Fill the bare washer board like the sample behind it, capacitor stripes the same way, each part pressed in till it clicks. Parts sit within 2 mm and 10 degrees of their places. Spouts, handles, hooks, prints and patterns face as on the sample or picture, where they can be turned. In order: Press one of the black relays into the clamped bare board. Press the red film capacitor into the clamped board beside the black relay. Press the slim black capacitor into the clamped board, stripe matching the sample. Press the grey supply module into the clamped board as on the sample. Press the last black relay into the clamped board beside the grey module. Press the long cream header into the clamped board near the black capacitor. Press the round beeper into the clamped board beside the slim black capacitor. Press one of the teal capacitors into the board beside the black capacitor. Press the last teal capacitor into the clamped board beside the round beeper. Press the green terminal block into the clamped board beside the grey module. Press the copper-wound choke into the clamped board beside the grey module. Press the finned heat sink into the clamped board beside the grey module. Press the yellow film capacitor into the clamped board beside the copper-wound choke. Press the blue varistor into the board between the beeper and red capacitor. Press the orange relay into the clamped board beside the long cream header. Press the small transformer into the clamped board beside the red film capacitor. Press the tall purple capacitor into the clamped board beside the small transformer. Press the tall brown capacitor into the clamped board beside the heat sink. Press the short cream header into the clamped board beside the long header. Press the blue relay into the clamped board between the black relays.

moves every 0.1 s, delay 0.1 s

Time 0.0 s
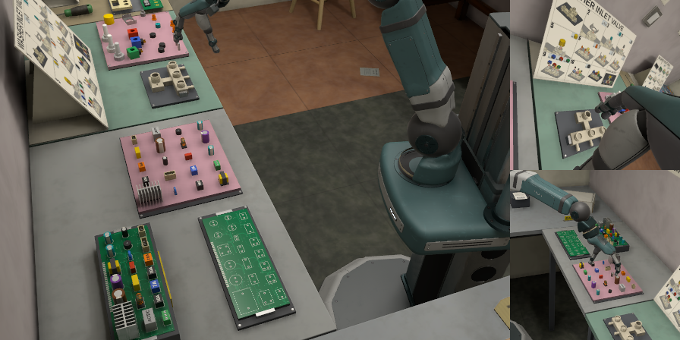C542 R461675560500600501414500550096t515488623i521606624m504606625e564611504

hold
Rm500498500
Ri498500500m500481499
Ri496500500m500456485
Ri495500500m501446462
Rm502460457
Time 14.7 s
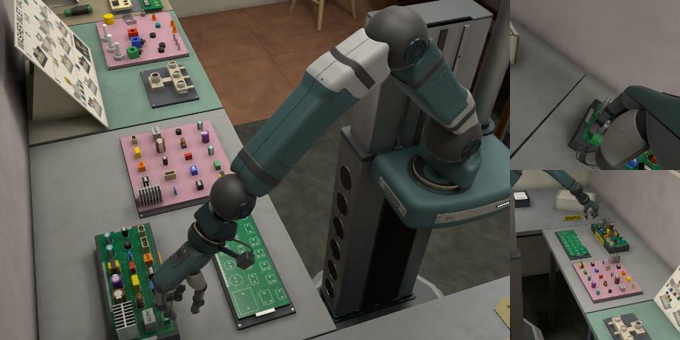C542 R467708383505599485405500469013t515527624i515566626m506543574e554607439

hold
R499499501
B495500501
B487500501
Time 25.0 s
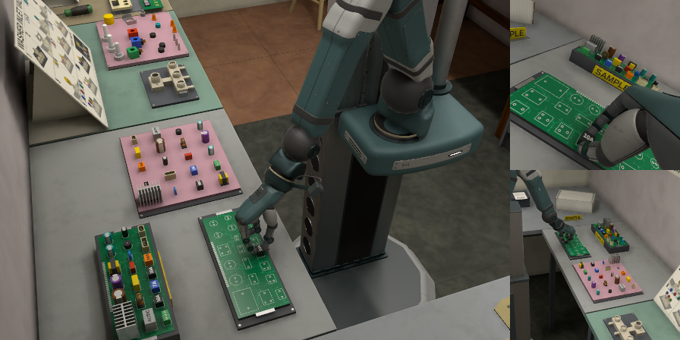C542 R500722431509596474405500468003t516533624i516558625m507545563e557596485

Rt502515495i502485495
R500504500t503524490i504476489m500500501
R501507500t503530487i505471486
R501509501t503530487
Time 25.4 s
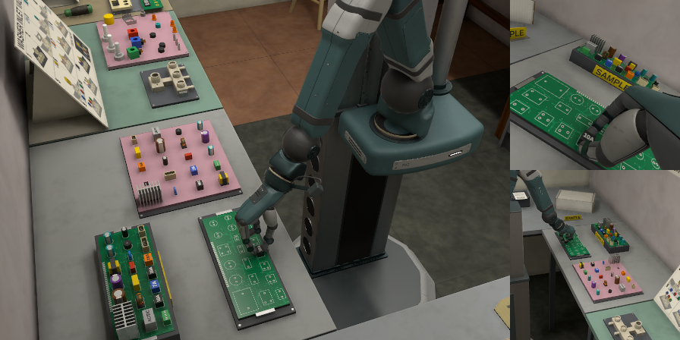C542 R500722431508596474405500468002t517534624i516558625m507545563e557597484

R501511501i506471485
R501512500t502529487m500500499
R501510500
R501504500
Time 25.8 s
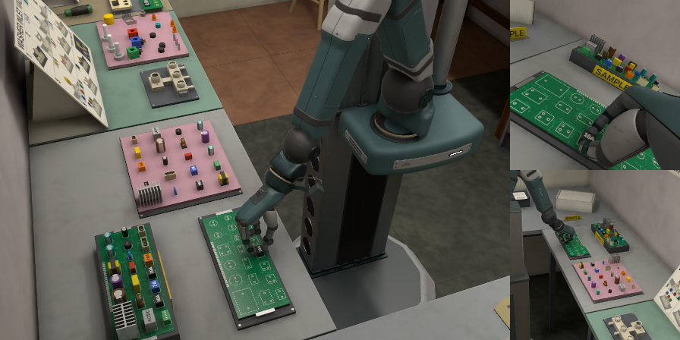C542 R500723431508596473405499468002t517534624i516558625m507545563e556597484

R500498500
R500498500
hold
hold
Rt501516495i503484494
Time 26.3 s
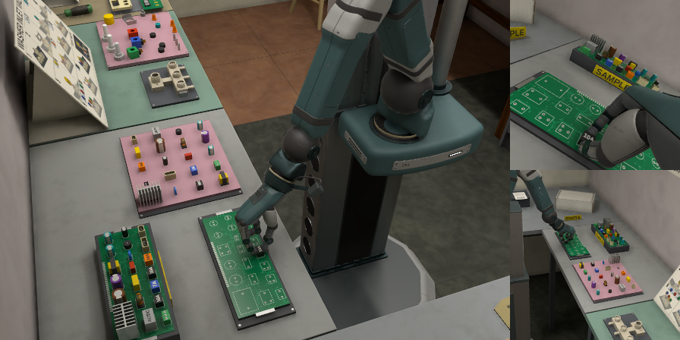C542 R500722431509596474405500468002t516534624i516558625m507545563e557597485

Rt500501500i500499500
Rt500498500i500502500
Rt500496500i499504500
hold
hold
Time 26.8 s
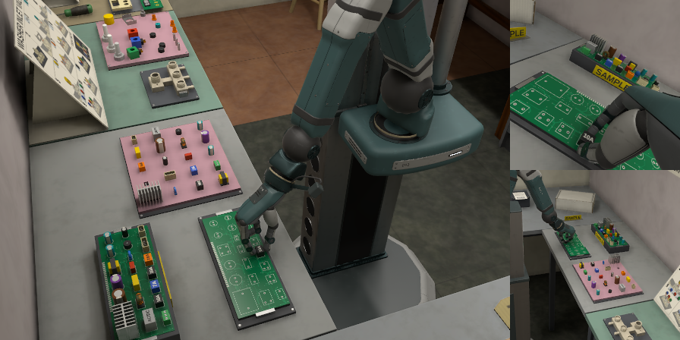C542 R500722431509596474405500468008t516530624i515562626m507545563e557596485

Ri500502500m500499504
hold
Rt499500500m500498505
Rm500500506
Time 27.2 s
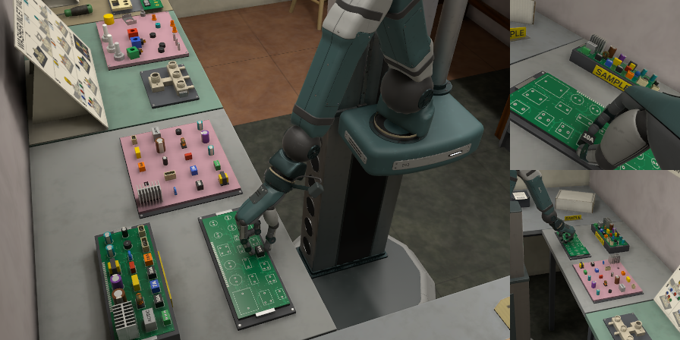C542 R500722431509596474405500468009t516529624i515564626m507544566e557596485

R500496500
R500487500m500500503
R498475504501500501500m500500502
R494464510502500502500m499500502
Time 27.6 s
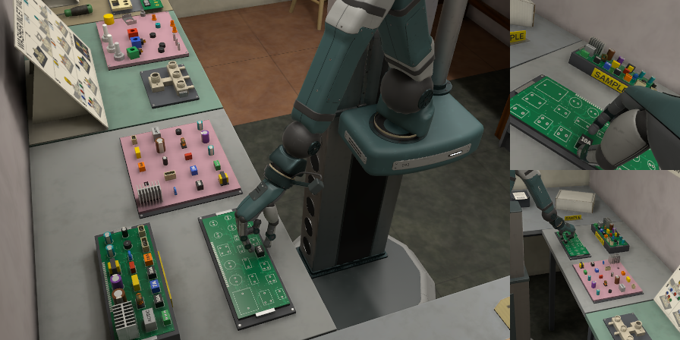C542 R500716431508596475405500468009t515529624i515564626m507543572e561594488

R487466523504501503500t500496500i500504500m499500502
R478478539507501504500
R472490550509501505500
R469496554510502505500
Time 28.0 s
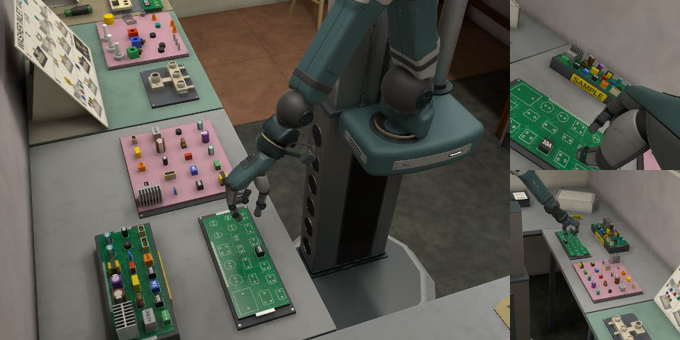C542 R491706446502599483405497469014t515526624i516567626m506543574e569591497

R469500555511502505500
R468502556511501504500m500501501
R468504557511501504500
R468504557512501503500
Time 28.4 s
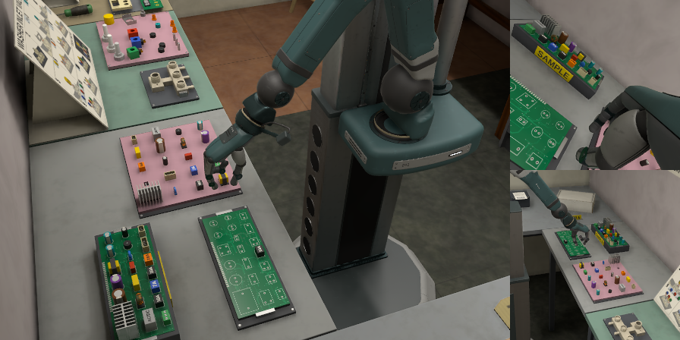C542 R478706469496600498405495471015t515526624i515568626m506544574e565591500

R468504557512500503500
R467505557512500502500
R468505555511499502500
R471504552511499502500
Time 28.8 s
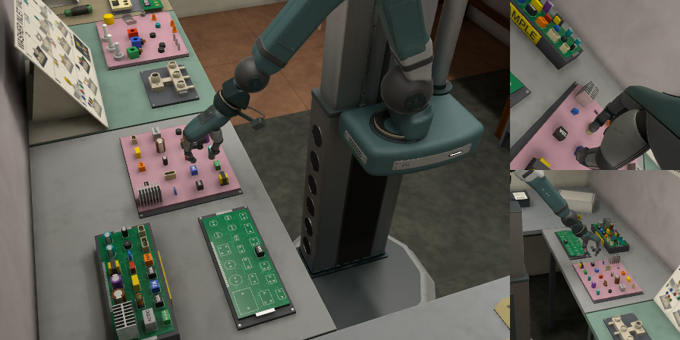C542 R465708492493599514405498470016t515525624i515568626m506544575e557594504

R477503544509499501500
R483503533507499500500
R489502520504499500500
hold
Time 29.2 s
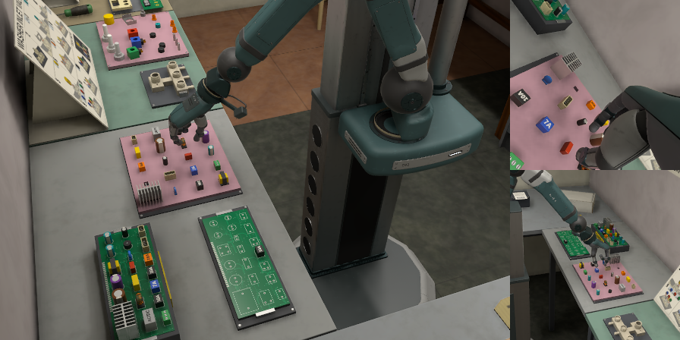C542 R457709505492597524405500468016t515525624i515568626m506544575e552596506

hold
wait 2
R500500501
hold
R500500502
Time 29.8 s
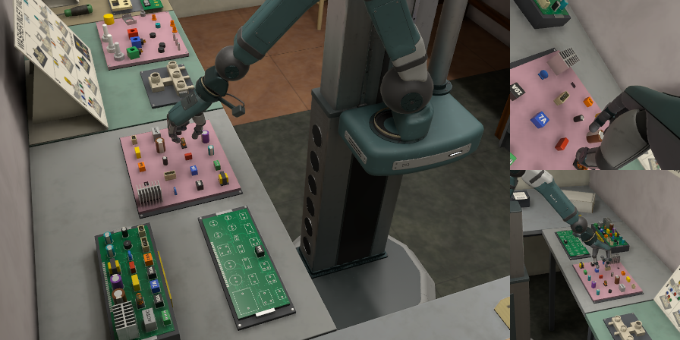C542 R457709507492597524405500468016t515525624i515568626m506544575e551596507

hold
R500500501500500500500
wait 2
R500507500
R500516501
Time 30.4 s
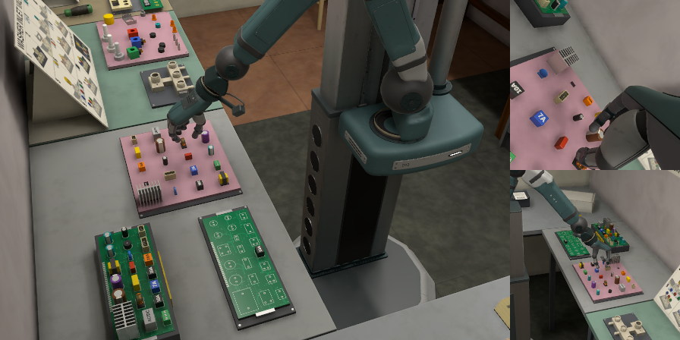C542 R456709507492597525405500468016t515525624i515568626m506544575e550596507

R500524501
R500527500
R500522500500500501500
R500514500t500505500i500494500
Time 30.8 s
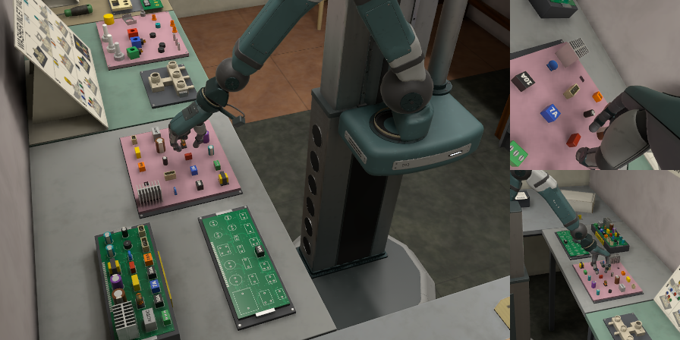C542 R457718508492597525405501468016t515525624i515568626m506544575e544599507

R501508500
R501505500t500505500i500494500
Rt500504500i500493500
Rt500504500i500493500
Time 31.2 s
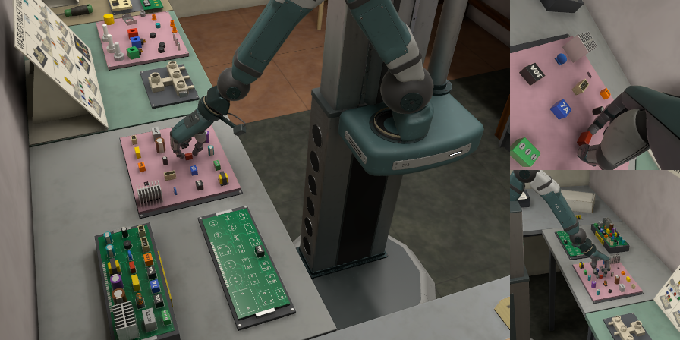C542 R457722508491597525405500468008t515530624i516563626m506544575e541601507

Rt500500499i500497499
Rt500505498i501493497m500500499
Rt501509497i502489496m500500497
Rt501512497i502487496
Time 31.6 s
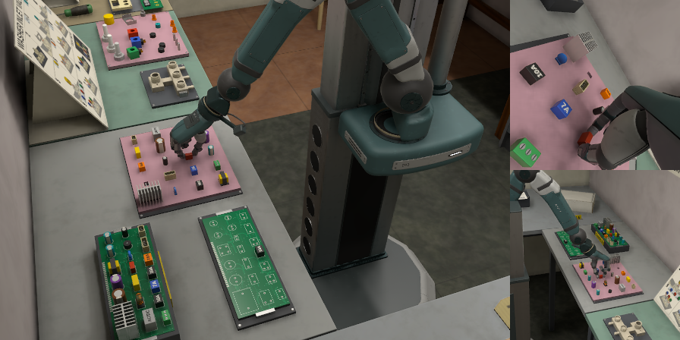C542 R457723508491597525405500468006t515531624i515560626m506544574e541601507

R500498500m500500497
R500491500m500500497
R501480499m500500497
R503466495500499500500m500500497
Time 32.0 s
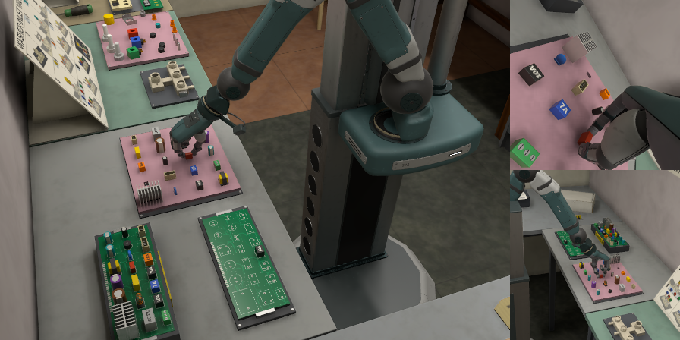C542 R456721508491597525405500468005t515532624i516560626m506544571e542600507

R505458487501496500500
R513467469502491499500m500500497
R520481451502486499500
R524491441502483500500m500500497
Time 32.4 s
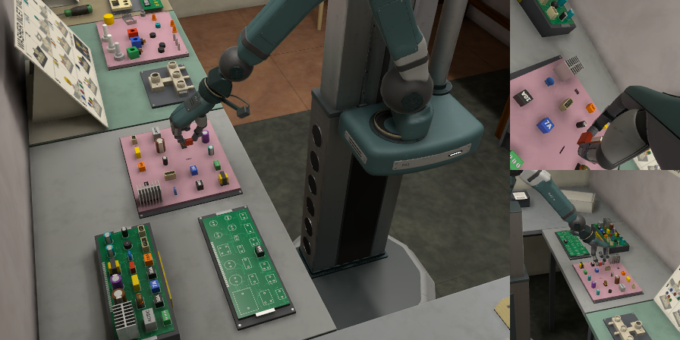C542 R459706501490596525408500462006t515532624i516559626m506545568e554595505

R525496439502482500500
R525499438502481500500m500500497
R525500437502481500500
R526501436502481500500
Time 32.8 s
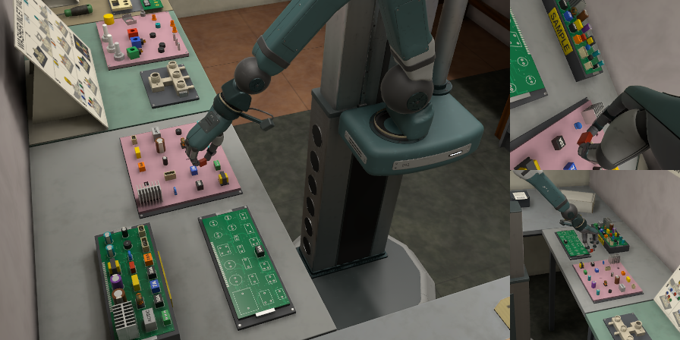C542 R471704474482595525423502436006t515532624i516559626m506545564e563592499

R527501436502481501500
R527502436501481501500
R527503436501481501500
R527503436502481501500
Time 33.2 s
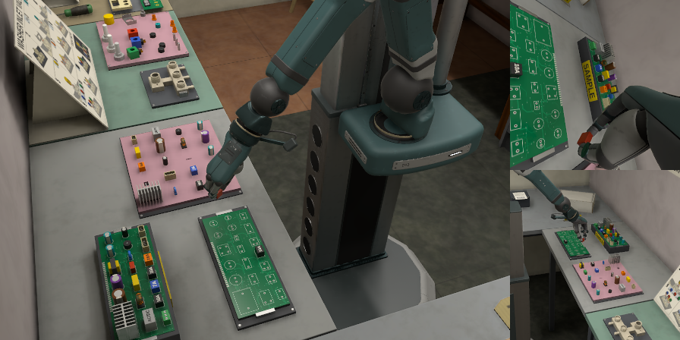C542 R480704451475594523441504420006t515532624i516559626m506545563e564592495

R527503436502482501500
R527503436501482501500
R528503436501483501500
R528503437501483501500
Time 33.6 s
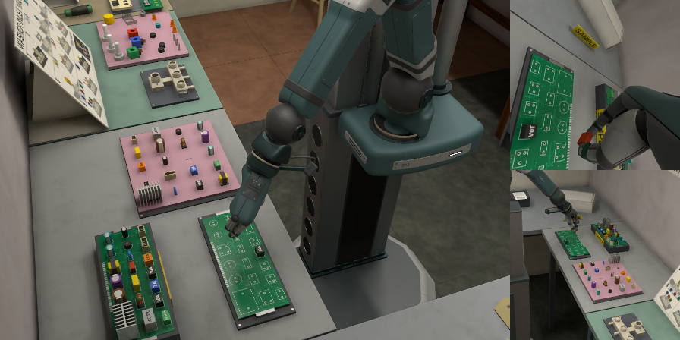C542 R490705425468593518465506407006t515532624i516559626m506545563e563594488

R528503437501484502500
R527503437501484502500
R527504438501485502500
R526504442501487501500
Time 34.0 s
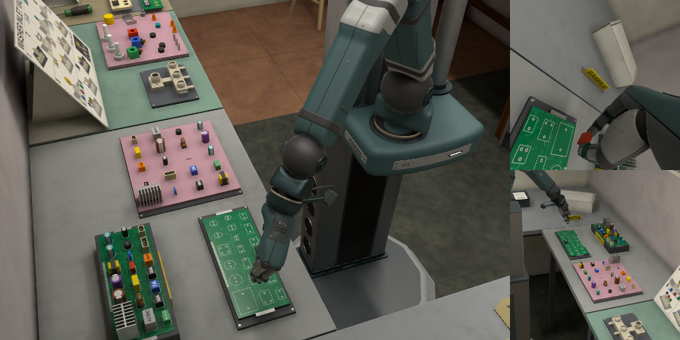C542 R501705400462592512488508401006t515532624i516559626m506545563e562598477

R524503448501488501500
R519502459500491501500
R514501471499494501500
R508501485499497501500
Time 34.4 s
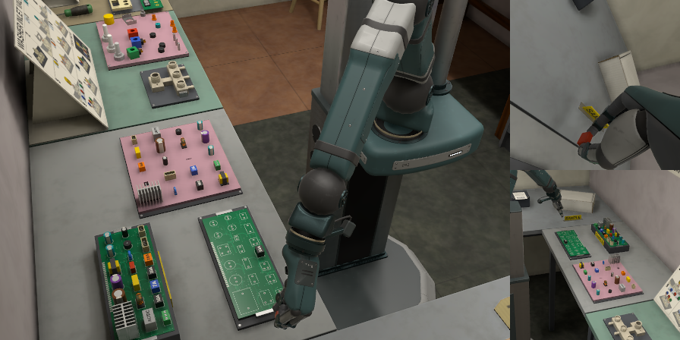C542 R509707378459591507504510401006t515532624i516559626m506545563e562603466

R504501494
hold
hold
R501500500500500500500
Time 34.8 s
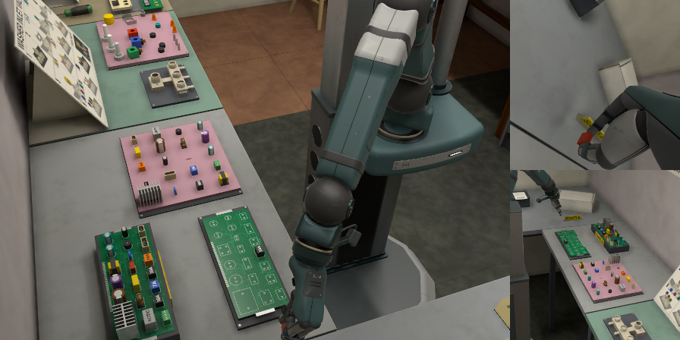C542 R511707374458591505507509401006t515532624i516559626m506545563e562604464

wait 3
R500499499
hold
R500500500
hold
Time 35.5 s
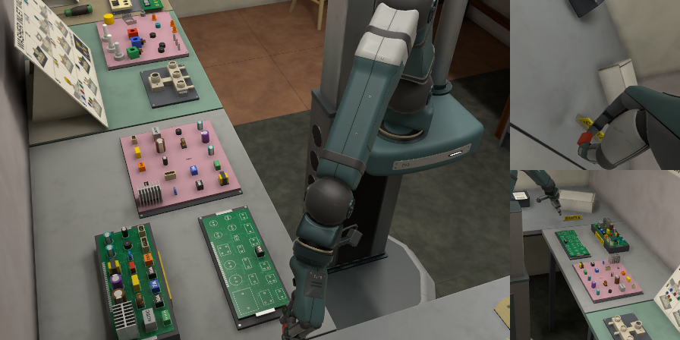C542 R512707374458591505507509401006t515532624i516559626m506545563e562604463

B498500500
B492500500
B484500500
B474500501
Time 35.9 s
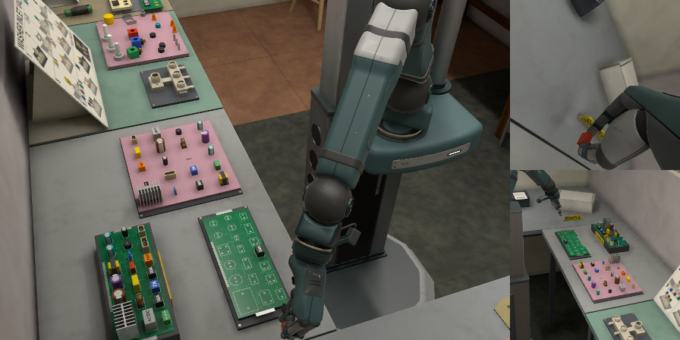C542 R511707376458591505507509401006t515532624i516559626m506545563e561604465

B466500501
B459500501
B452500501
B445500502
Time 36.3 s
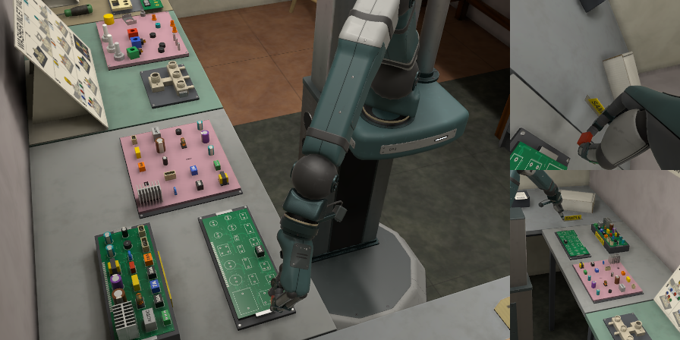C542 R506707391458591505507509401006t515532624i516559626m506545563e557604478

B440500502
B436500502
B433500502
B431500502
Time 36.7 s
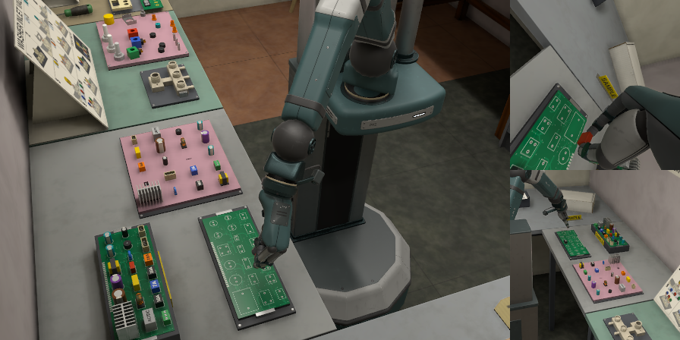C542 R499707415458591505508509401006t515532624i516559626m506545563e549604502

B429500501
B429500501
B431500502
B434500502
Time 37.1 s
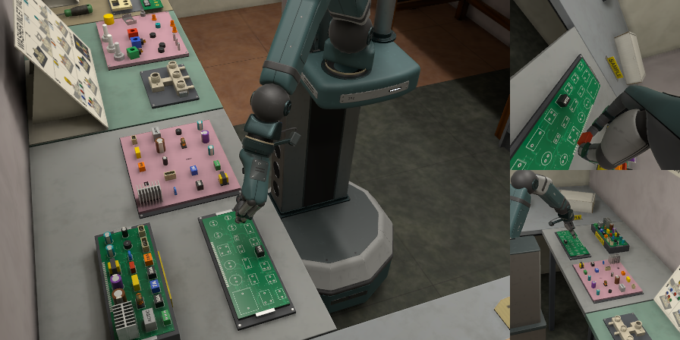C542 R489707444458591505508509401006t515532624i516559626m506545563e540604531

B437500502
B441500502
B446500502
B452500501
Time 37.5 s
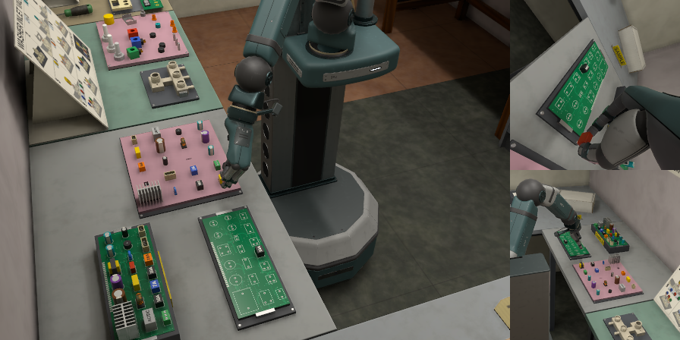C542 R480707472458591504509509401006t515532624i516559626m506545563e529604562

B459500501
B467500501
B476500500
B484500500
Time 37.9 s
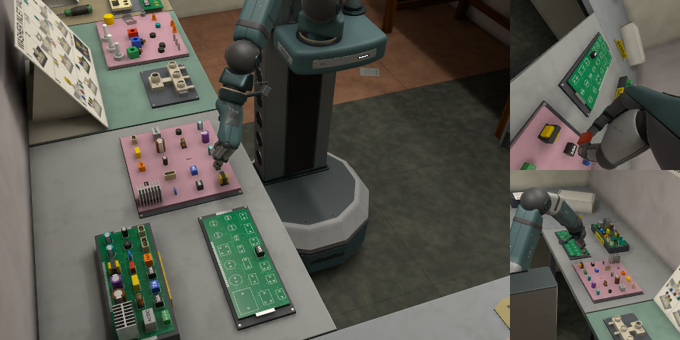C542 R476707485458591504509509401006t515532624i516559626m506545563e525604574

hold
hold
hold
hold
